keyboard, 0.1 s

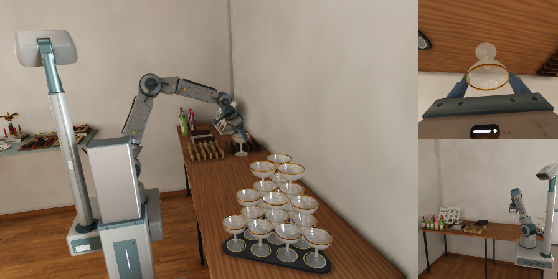R 139 443 1365, 39 91 16, -36 -1 93, 87. Base. Camera 729, -2 31 95, 100 6 0

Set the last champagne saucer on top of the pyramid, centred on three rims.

> d4 r10 s22 e1 x6
